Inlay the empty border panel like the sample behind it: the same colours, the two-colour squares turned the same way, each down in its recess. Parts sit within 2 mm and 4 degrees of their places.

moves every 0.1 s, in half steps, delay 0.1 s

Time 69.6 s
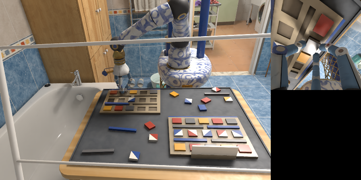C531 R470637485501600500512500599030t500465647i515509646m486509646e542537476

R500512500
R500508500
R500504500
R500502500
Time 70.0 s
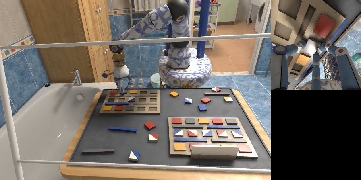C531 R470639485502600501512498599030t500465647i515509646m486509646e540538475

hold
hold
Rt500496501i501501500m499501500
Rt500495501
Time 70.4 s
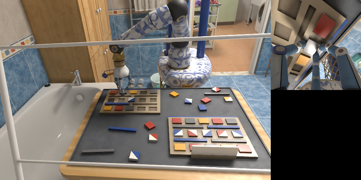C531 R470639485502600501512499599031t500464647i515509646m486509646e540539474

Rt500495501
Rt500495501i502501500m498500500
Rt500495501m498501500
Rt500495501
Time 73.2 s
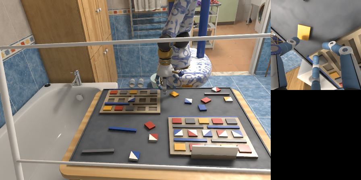C531 R528635469499600501407499462054t500448647i523513647m478513646e566512509

R524512496499476498500
R510510499499490498500
hold
hold
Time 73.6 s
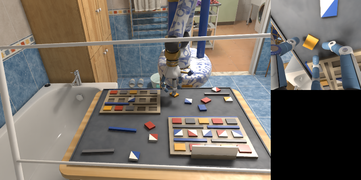C531 R534637467500600500419500442054t500448647i523513647m478513646e566512509

hold
R500520500t500506500i496498500m504498500
R501536502t500511500
R501530502t500512500i496498500m504498500
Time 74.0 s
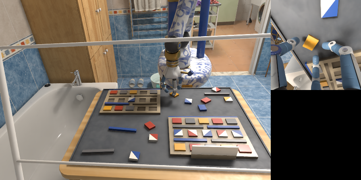C531 R535638467500600500419500442052t500449647i522513647m478513646e566512508

Rt500512500i496497500m504498500
R500500500t500512500i496498500m503498500
Rt500512500
Rt500504500i499499500
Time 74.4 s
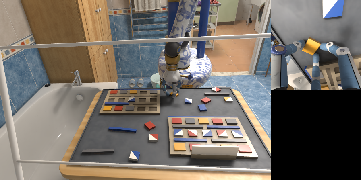C531 R535642468500600500419500442035t500464647i517510647m483510646e566514504

Rt500502498i495496497m505496497
R499498498t500502498
R494482496500498500500t500505498i493494497m507495497
R485466488500492500500t500507499i495495499m504497500
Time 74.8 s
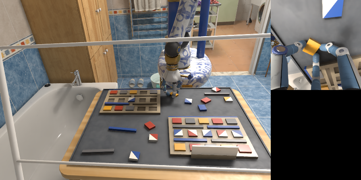C531 R535642468500600500419500442031t500464647i515510646m485509645e566514504

R463460473500478500500e494498502
R438466456500464500500t500506499i498496499m502497500
R415480439500452500500
R398492428501442502500
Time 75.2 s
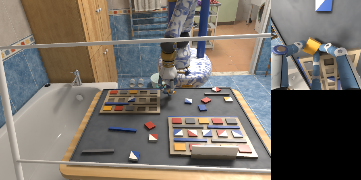C531 R527635462500600500428500431029t500465647i514509647m487509647e565513504

R390500422501438502500
R390500422498438501500
R403502430498444501500
R420504441498454501500i498495498m501496498
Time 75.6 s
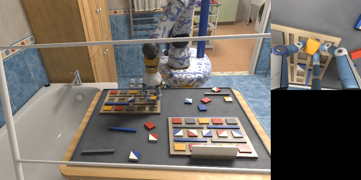C531 R505634447500600501463501407029t500465647i514509647m487509647e554522489

R448510461498470501500
R469514479498482501500
R488510491
R497504497
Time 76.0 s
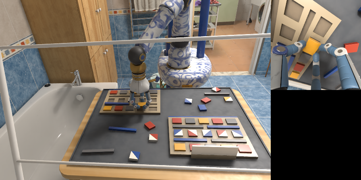C531 R493636438500600501487501401029t500465647i514509646m486509646e545529482

hold
R502500499498500501500
hold
R500498500
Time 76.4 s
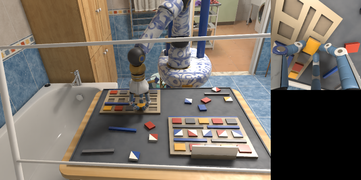C531 R493637438500600500488500401029t500465647i514509646m486509646e544529482

hold
hold
R500508500502500499500
R497514499504498499500
R497514499
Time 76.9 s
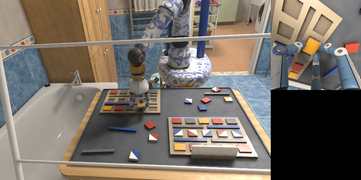C531 R493637438500600501488501401029t500465647i514509646m486509646e544529482

R500510500
R501506502
hold
hold
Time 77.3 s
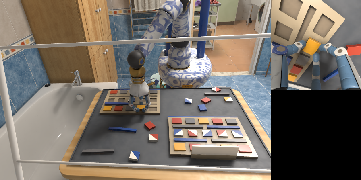C531 R492640438500600502489502401029t500465647i514509646m486509646e544531480

R500498500
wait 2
Rt500495501i501501500m499501500
hold
Rt500495501
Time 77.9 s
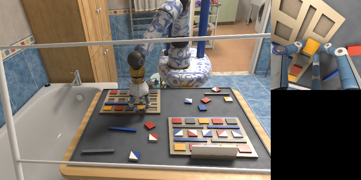C531 R492640438500600502489502401031t500462648i514509646m486509646e543531480

Rt500495501i501501500m499501500
Rt500497500i502500500m498500500
hold
Rt500499499i502500500m498500500
Rt500498500
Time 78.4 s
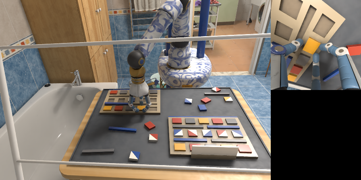C531 R492640438500600502489502401038t500457648i516509646m484509646e543531480

Rt500498500m499501500
Rt500497500i501501500m498501500
Rt500498499i501501500
Rt500498499i501501500m498501500
R500498500t500498499i501501499m498501500
R500486500500502500500t500497500i501501500
R501476496500506500500t500496500i502501500m498501501
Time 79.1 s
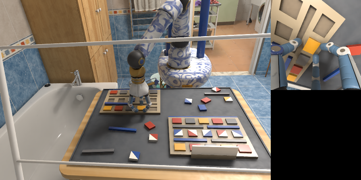C531 R492639438500600502489502401044t500453647i518511646m481511646e544531480

R505476477500520500500t500496500m498502501
R509486454500540500500i502501500m498501500
R516496424500568500500i502501500m498501500e524542455
R519500404500588500500i502501500m498501500e527560444
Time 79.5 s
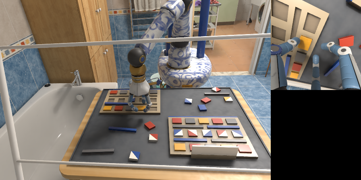C531 R493635431500600502468502405050t500449647i520512646m479512646e545532479

R520502402498590501500i503501500
R518502413498580501500
R513508440498556501500t500499500
R506514468498530501500
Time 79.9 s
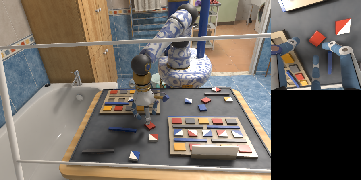C531 R497635412500600501420501439053t500448647i522513646m477513647e549544468

R502510489498512501500
hold
hold
R500500500500500500500
hold
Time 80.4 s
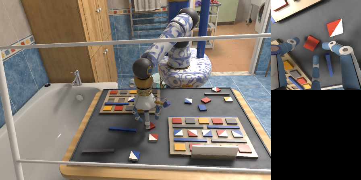C531 R498637409500600500415500447054t500448647i523513646m477513647e550548466

hold
R496520501500502500500t500502500i499499501m502499500
R496536501t500508500i497498501m504498500
R496530501t500512499i496498500
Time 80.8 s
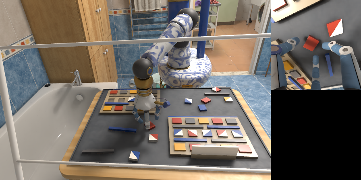C531 R498639409500600501415500447054t500448647i523513646m477513647e549549466

R498510501t500512500i495498500m504498500
Rt500512500i495497500m504497500
Rt500512500i496498500
Rt500513500
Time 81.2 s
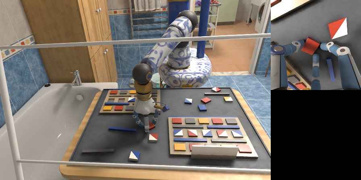C531 R497642409500600501415500448037t500462647i518510647m482510647e549550465

Rt500502499i497498498m503498498
R501498502t500502498i494495497m506496497
R502484506500496500500
R505470513500488500500t500505498m505496498
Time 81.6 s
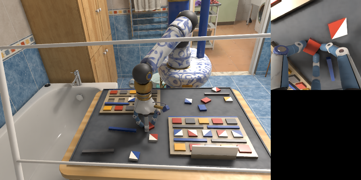C531 R497642409500600501415500448032t500465647i515510646m484510646e549550465

R511460530500468500500t500506499i498497499m503497499
R518462551500448500500
R524474574500426500500e520430550
R530490589500414500500i498496499m502496499
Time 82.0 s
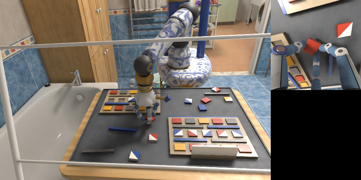C531 R499636416500600500428500431030t500465647i514509646m486509646e551541470

R528500585500418500500
R525504570500432500500
R517510547503452501500
R509514526503474501500
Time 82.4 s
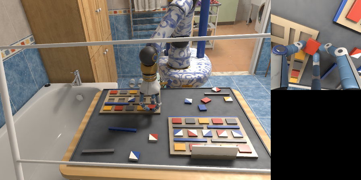C531 R505635432500600499476499403029t500465647i514509646m486509646e553528482

R503510509502490499500i499496499m501496499
hold
R500500500
hold
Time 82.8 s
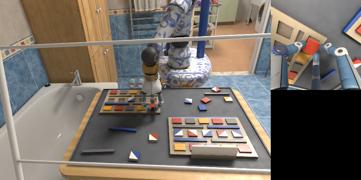C531 R506637436500600500488500401030t500465647i514509646m486509646e552526484

R500502500
R498508501503502501500
R499512503504502501500
R498512501
R500510500
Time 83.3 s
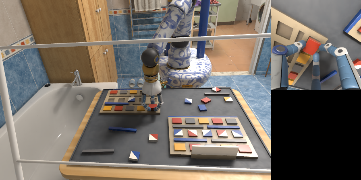C531 R506638436499600502487502401030t500465647i514509646m486509646e552528482

R500506500
hold
hold
Rt500495501i501501500m499501500
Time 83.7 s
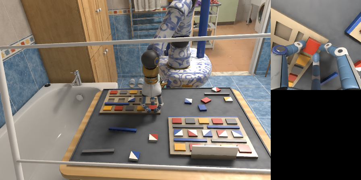C531 R506640436499600502487502401030t500464647i514509646m486509646e552528482

hold
Rt500495501
Rt500495501i501501500m499501500
Rt500495501i501501500m499501500
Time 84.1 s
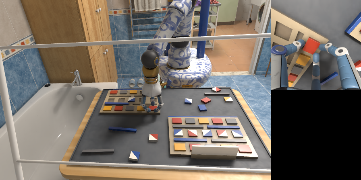C531 R506640436499600502487502401034t500460648i515509646m485509646e552528482

Rt500497500i502500500m498500500
Ri502500500m498500500
Rt500499499
Rt500498499i501501500m499501500
Ri501501500m499501500
Rt500497500
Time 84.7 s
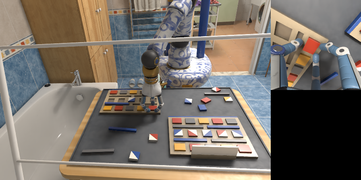C531 R506640436499600502487502401040t500455648i517510646m483510646e552528482

Rt500497500i501501500m499501500
R500498500t500497500i501501500m499501500
R501486502t500497500i501501500m499501500
R505476502i502501500m498501500
R523476505500494500500t500498499
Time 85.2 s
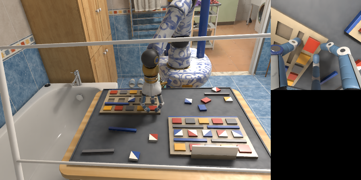C531 R506637436499600502487502401046t500450648i518511646m481512646e553527483

R545484507500488500500t500498499i502501500m498501500
R576492511500480500500t500498499i502501500m498501500
R603498516500474500500i502501500m497501500
R620500521500468500500i503501500
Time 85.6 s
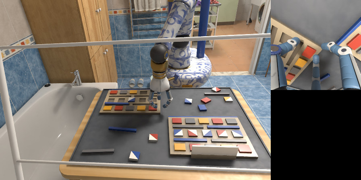C531 R518635438499600502498502400050t500448647i520512646m479513646e557523487

R629498522500466500500e550474544
R631498522499464498500e547478543
R631500522499464498500
R631500522499466498500
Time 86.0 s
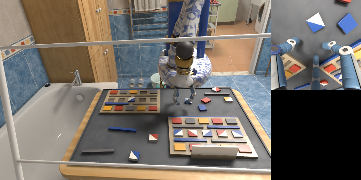C531 R545635442499600501523501403053t500448646i522513646m478513646e567518496

R629500522499466498500
R611500520499472498500
R590502515501476497500
R559508511501484497500
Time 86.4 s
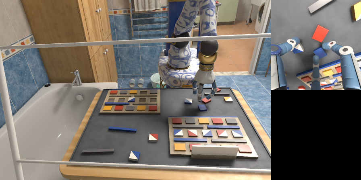C531 R570635446499600500544500410054t500448646i523513646m477513646e573515504

R532512506500492500500
R511510502500496500500
hold
R500500500
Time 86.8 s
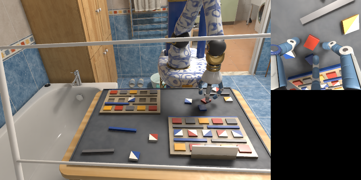C531 R576637447499600500550500413054t500448646i523513646m477513646e576516504

hold
R500502500t500503500i498499500m502499500
R500520500t500509500i497498500m503498500
R500536500t500512500i497498500m503498500
R500528500t500512500i497498500m503498500
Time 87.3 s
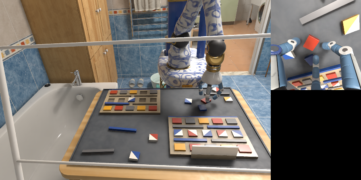C531 R576639447499600500550500413050t500451646i521512646m479512646e576516503

Rt500512500i496498500m504498500
R500500500t500512500
Rt500512500i497498500m503498500
Rt500501499i498498499m502498499
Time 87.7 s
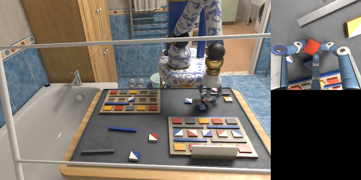C531 R576642447499600500550500413035t500465647i518511646m482511646e577518500

Rt500501498i495496497m504496497
R500498500
R494484502500502500500t500506498i495496498m505496498
R485470505500504500500t500507499m503498500
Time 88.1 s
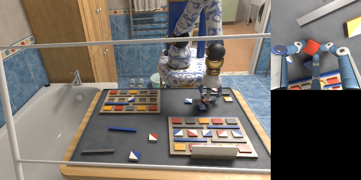C531 R576642447499600500550500413032t500465646i516510645m484509645e577518500

R464462511500508500500
R441462519500514500500
R413476529500520500500i498495499m503496499
R394490536500524500500
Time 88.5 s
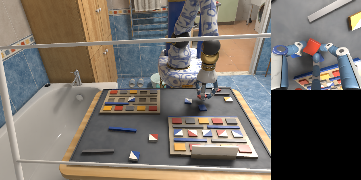C531 R569636449499600500544500410031t500466647i515510646m485510646e572514506

R384498537502526499500
R380500538500528500500e469494507
R378502539501528502500
R378500539501528502500m501496499
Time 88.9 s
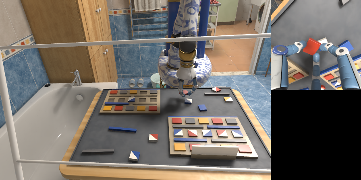C531 R546634457501600500527500404031t500465647i516510646m486510646e564511509

R379500541501528502500
R379500541501526502500
R380500538501526502500
R384502537501526502500
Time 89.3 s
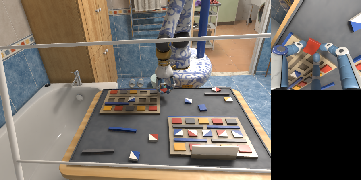C531 R521634466500600499508499400031t500465647i516509646m485509646e557512508

R401502531501522502500
R420504526501518502500
R448510516501512502500
R472514510501506502500
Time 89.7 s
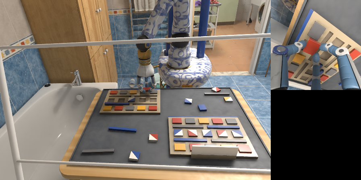C531 R500635473500600500492500400031t500465647i515509646m485509646e549514504

R489510504
hold
R500500500
hold
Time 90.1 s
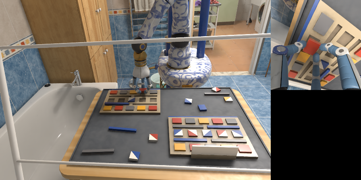C531 R496637474500600500489500401031t500465647i515509646m485509646e546515501

R502502499
R503506501499500503500
R506510504498500505500
R505510502
R503506501
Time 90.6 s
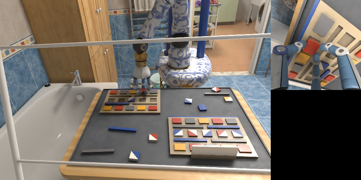C531 R497638475498600499489499401031t500465647i515509646m485509646e547515502

R500504500
R500504500
hold
hold
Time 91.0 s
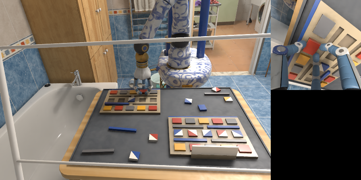C531 R497639475497600499489499401031t500465647i515509646m485509646e547516501

hold
Rt500497500i501501500m499501500
hold
Rt500496500m499501500
Rt500496500i502500500m498500500
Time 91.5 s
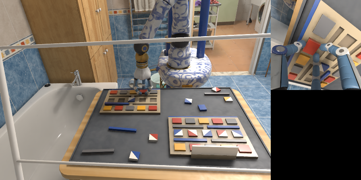C531 R497639475497600499489499401033t500463647i516510646m485510646e546516501

Rt500496501m498500500
Rt500496501i502501500m499501500
Rt500496500m499501500
Rt500497500i501501500m499501500
Rt500498499i502501500m498501500
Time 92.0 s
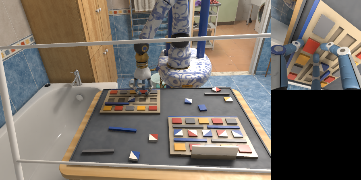C531 R497639475497600499489499401040t500458647i518511646m483511646e547516501

Rt500498499
hold
Rt500499500i501501500m498501500
R499496498500498500500i501501500
R500482494t500501500m498500500
R501464485501494502500t500501500i501500500
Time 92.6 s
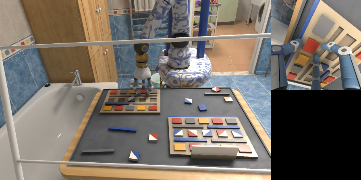C531 R497639474497600499490499401045t500456646i520512646m480512647e546516501

R502452459498488505500m499500500e526492512
R502450429496480508500
R502468399495470510500
R504488380493464511500
